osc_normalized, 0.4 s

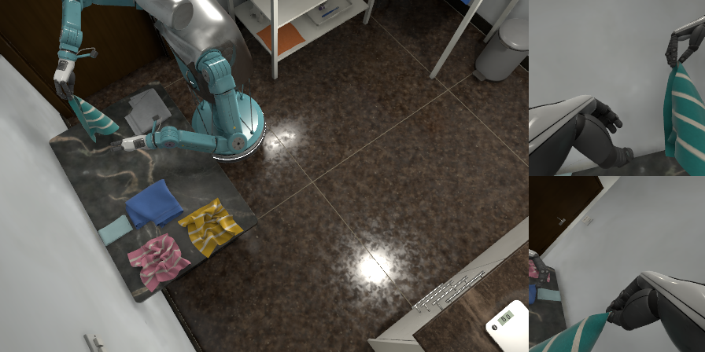R 623 8 1125, 38 33 -86, 66 56 50, 0, tips 13 42 124, 21 48 125, 3 47 125. L 571 207 975, 48 -65 -59, -83 -11 -55, 38, tips 15 -20 124, 21 -73 125, 4 -74 125. Base. Camera 483 1157 2409, -20 -31 -93, -81 59 -3

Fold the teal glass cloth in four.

[0.015, 0.026, 0.031, 0.005, 0.000, 0.228, 1.00, 0.000, 0.000, 0.000, 0.001, 0.007, 0.002, 0.001, 0.007, 0.003, -0.040, 0.016, -0.129, -0.269, 0.119, 0.061, 0.20, 0.000, 0.000, 0.000, 0.000, 0.000, 0.000, 0.000, 0.000, 0.000, 0.000, 0.000, 0.000]
